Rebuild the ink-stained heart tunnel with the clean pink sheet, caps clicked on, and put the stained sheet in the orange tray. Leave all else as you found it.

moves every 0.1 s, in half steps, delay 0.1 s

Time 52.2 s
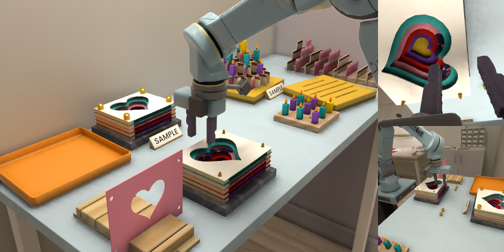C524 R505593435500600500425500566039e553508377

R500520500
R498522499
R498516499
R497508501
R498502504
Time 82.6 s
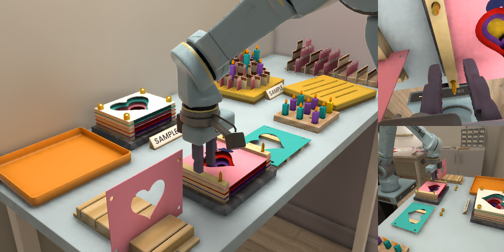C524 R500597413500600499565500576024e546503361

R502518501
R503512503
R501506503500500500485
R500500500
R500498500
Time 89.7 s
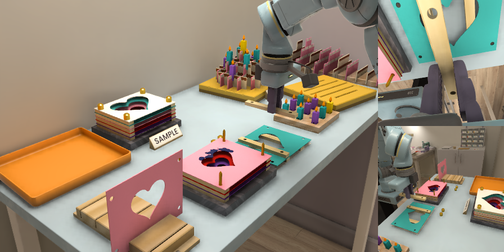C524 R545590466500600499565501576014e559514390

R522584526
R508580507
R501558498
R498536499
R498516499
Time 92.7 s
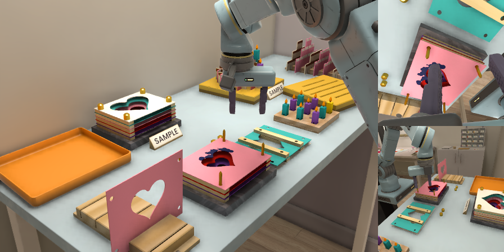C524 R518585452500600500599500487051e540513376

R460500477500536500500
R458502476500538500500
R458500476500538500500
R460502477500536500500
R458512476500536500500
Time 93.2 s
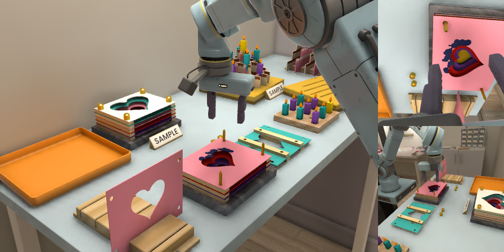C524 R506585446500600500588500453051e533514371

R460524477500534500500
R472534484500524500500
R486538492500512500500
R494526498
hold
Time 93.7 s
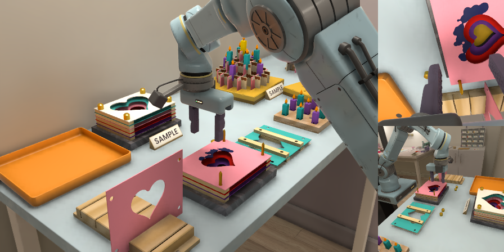C524 R499592441501600500576499435051e527517369

R501500498
hold
R500502500
R500516500
R500530500
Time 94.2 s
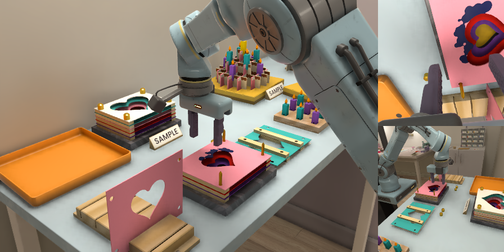C524 R499593441500600500576500435051e527517369

R499534502
R502532501
R500524500
R500516500
R503510499
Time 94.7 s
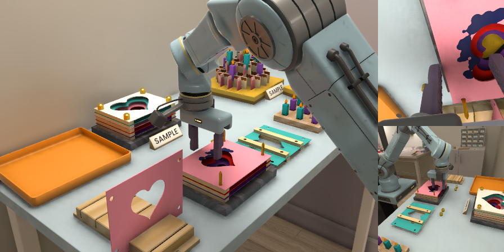C524 R499601441500600500576500435051e525519370

R503504497
hold
hold
R500500500500500500485
hold
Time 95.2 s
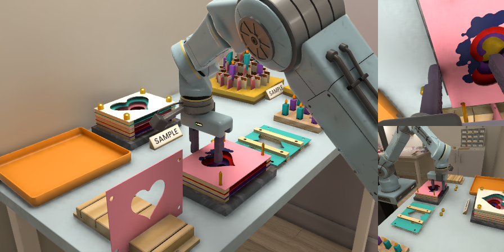C524 R499602441500600500576499435051e525519370

hold
hold
hold
hold
R500500500500500500490
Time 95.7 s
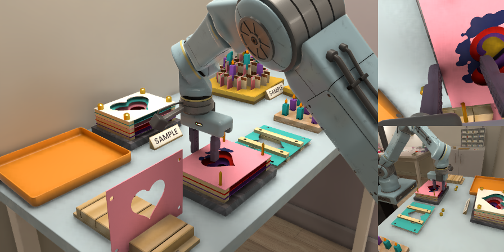C524 R499602441500600500576500435041e525519370

hold
hold
hold
hold
R500500500498500499500
R500500500495500496500
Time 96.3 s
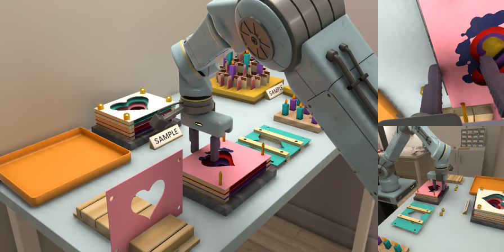C524 R499602441501600499576499435041e525519370

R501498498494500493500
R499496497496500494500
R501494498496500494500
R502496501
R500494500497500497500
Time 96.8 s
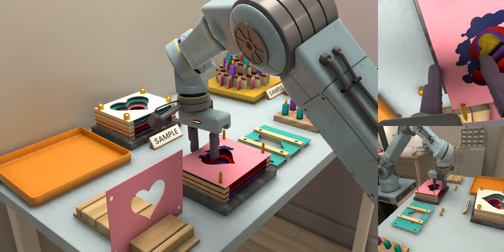C524 R499601441506600495576492435041e524521371

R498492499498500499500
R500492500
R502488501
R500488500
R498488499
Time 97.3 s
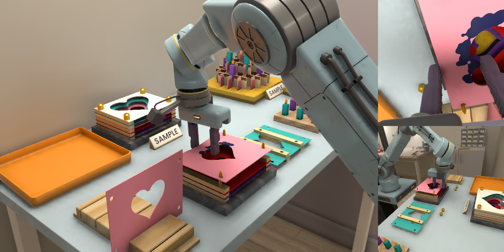C524 R499598440506600494576492435042e525520371

R500488500
R502488501
R500488500
R498488499
R500486500
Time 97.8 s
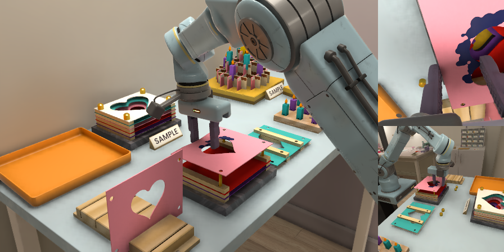C524 R499595440506600494576492435041e526519371

R502486501
R500490500
hold
R499500502
hold
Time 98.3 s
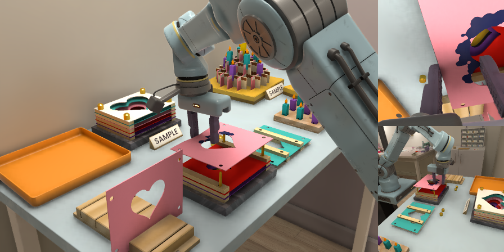C524 R499593441506600494576492435041e526519371

R500498500
R496488498500494500500
R489480500500486500500
R483484500500476500500
R477492499500466500500
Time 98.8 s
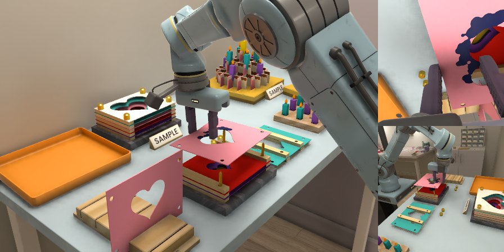C524 R497590441507600495582492443041e527518371

R473496498500464500500
R475500498500464500500
R477502499500462500500
R476500501500462500500
R474500500500464500500
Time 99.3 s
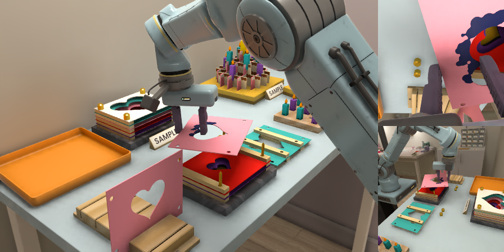C524 R490589440508600498597492476041e526520372

R475500498500462500500
R475500498500462500500
R477500499502462501500
R477500499502462501500e491508501
R477500499500464500500e491508501
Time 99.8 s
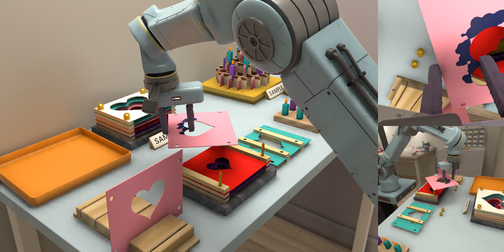C524 R483589440508600501599492512041e525522373

R475500498500464500500
R477500499500464500500
R475500498500462500500
R474500500500464500500
R474500500500464500500
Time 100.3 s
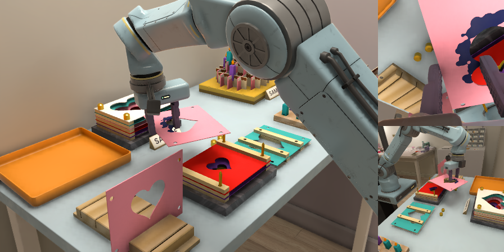C524 R477590440508600504589492545041e523524375

R474500500499462502500
R473502498499462502500
R473500498500462500500
R472500499500462500500
R474500500500464500500
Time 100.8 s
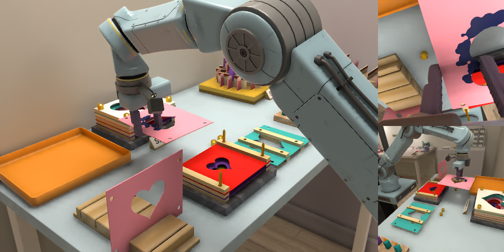C524 R469590439505600505567492574041e521527377

R472500499500464500500
R473500498500464500500
R473500498500462500500
R473500498500462500500
R472502499500462500500
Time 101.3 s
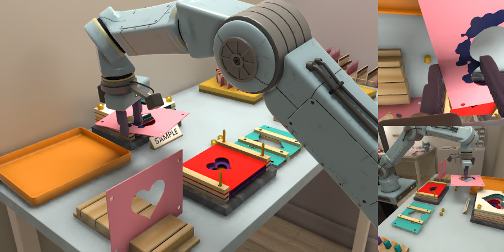C524 R462590439503600507537492593041e519530379

R474500500499462502500
R477498499499464502500
R477500499500464500500
R475502498500462500500
R475500498500462500500
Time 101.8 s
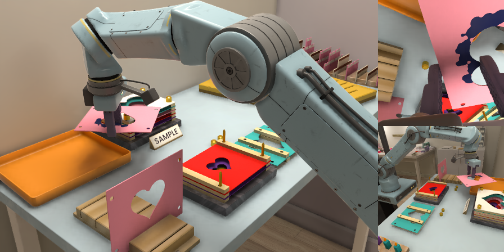C524 R455590439500600507502493600041e517535382

R475500498500464500500
R475500498500464500500
R475500498499462502500
R475500498499462502500
R475502498500462500500
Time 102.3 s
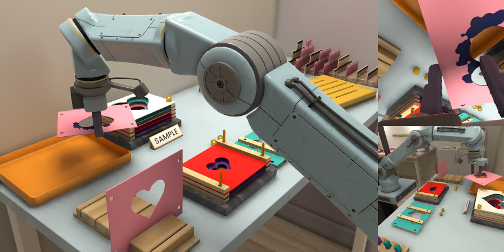C524 R448590438497600506466493594041e514541385

R475506498500464500500
R473510498500464500500
R473514498500464500500
R473530498498464499500
R475550498498466499500
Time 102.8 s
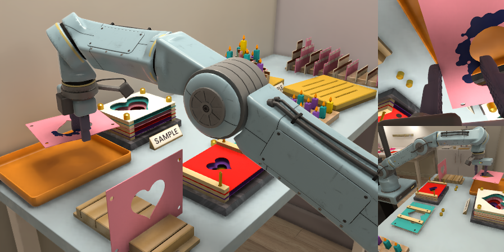C524 R441593438495600505436493576041e508553387

R483574500500478500500
R494584500
R500566500
R500544500500500500500
R500520500
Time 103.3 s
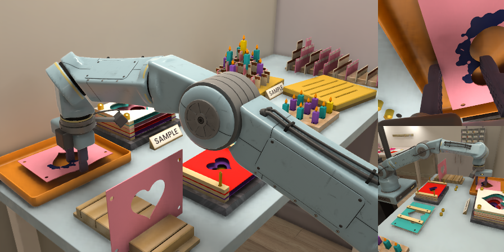C524 R439611437495600504429494570041e508555388

hold
hold
hold
R501500498500500500510
R501500498500500500507
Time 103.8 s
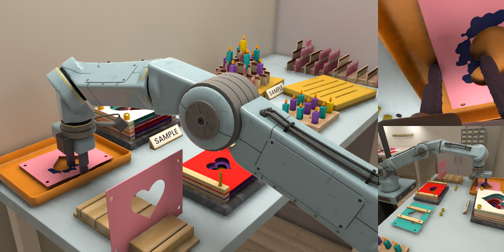C524 R439612437495600504428494570042e508555388

R503500499
R503496499
R503474497
R505450493
R519426484
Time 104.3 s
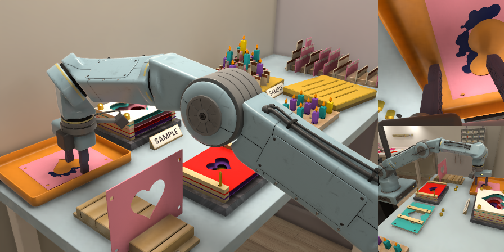C524 R440607436495600504429494570048e509552387

R532416474
R535426471
R527452476
R513478488
hold
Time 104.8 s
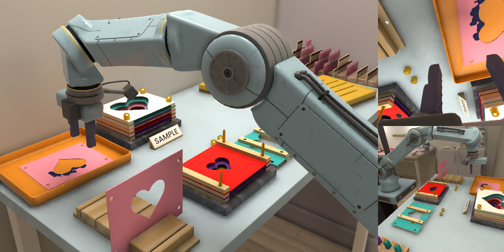C524 R447591431495600504428493570048e516536382

R500500500
hold
B499500500
B491500500
B477500500
B466500500
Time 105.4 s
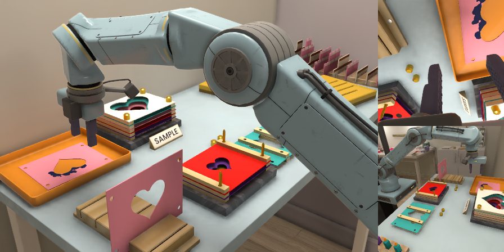C524 R448591429495600504428494570048e520536379

B466501500
B476501500
hold
hold
hold
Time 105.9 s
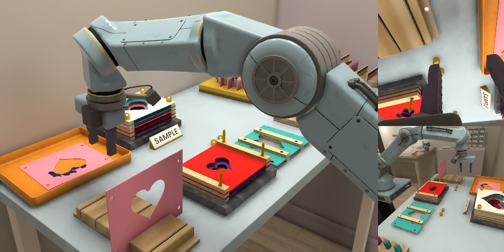C524 R458590421495600504428494570048e528536372

hold
hold
hold
hold
R501478498502498501504
R503458497505496504500
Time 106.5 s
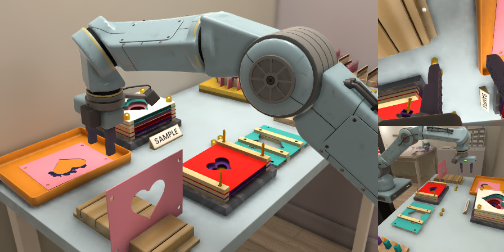C524 R457590421495600504428494569048e528535372

R505446493510492513500
R507448488515488521500
R512458481520484525500
R514468476520484525500
R517478470519484527500
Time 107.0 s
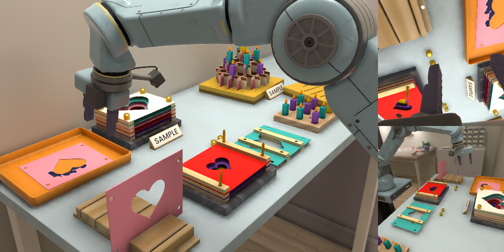C524 R460578418478596516424473559052e541518364

R520484467519486527500
R524486462518488529500
R521490463518488529500
R521490463518490531500
R524490462518492531500
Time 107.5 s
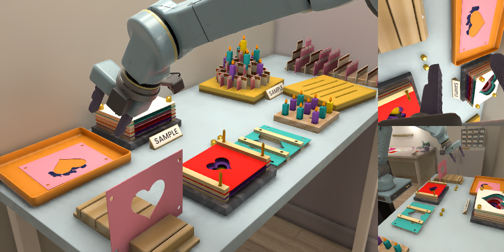C524 R465574408451583527429444543052e559503354

R524490462518494531500
R524490462518498531500
R525490460517500533500
R526490459519502534500
R526490463518504531500
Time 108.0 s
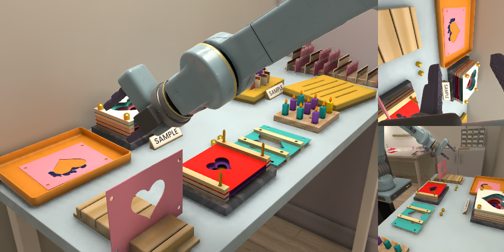C524 R472571397428559538449419530052e570497343

R524490462518506531500
R525494465519508532500
R524500467520510530500
R523508470519512527500
R521514476520514525500
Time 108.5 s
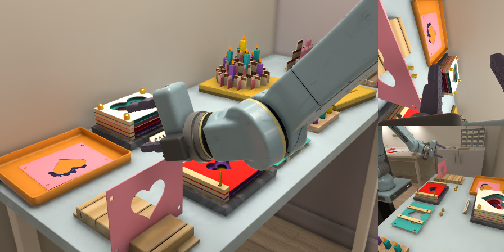C524 R479569387419528552477404517052e571495337

R516522483520514525500
R512530487518514525500
R505546493518512520500e407538527
R499566497516510515500
R493572501511506511500
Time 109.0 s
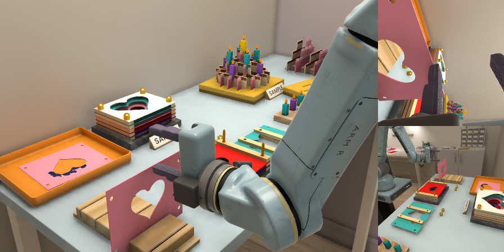C524 R483579383423502564499400502052e550504343

R494560504
R497536501
R497514501
hold
hold
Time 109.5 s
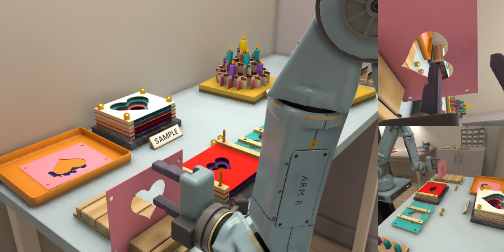C524 R482590384424497565502400499052e540511348

hold
R493498506
R484498513
R482500517
R483500515
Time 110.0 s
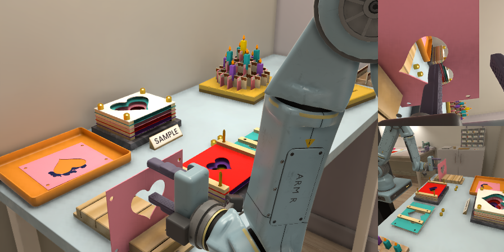C524 R480589386424497565502400498052e539512348

R491498507
R497496501
R500496500
hold
hold
R500500500500500500484
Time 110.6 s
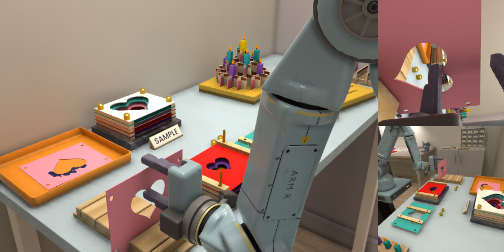C524 R478589387424497565502400499052e540512348

hold
hold
hold
hold
hold
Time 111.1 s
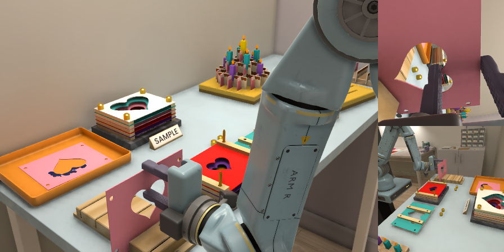C524 R478589387424497565502400499041e540512348

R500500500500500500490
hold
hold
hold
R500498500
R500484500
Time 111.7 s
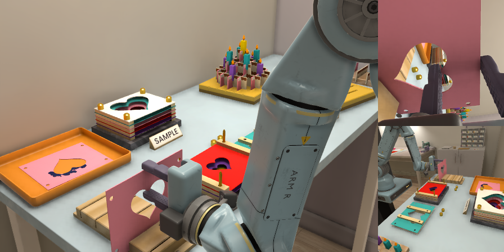C524 R478589387424497565502400499041e540511348

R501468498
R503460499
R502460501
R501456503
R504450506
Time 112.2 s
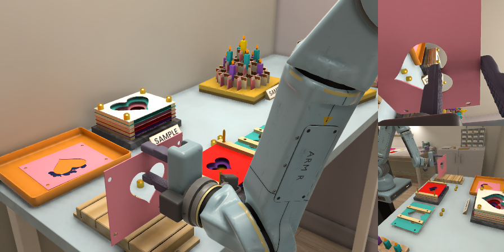C524 R478578387424497565502400499042e549505344

R510446519492500493500e573464484
R515446532485500483500e590460481
R519460538481498477500e583466476
R519482538478498474500
R521498539475500472500
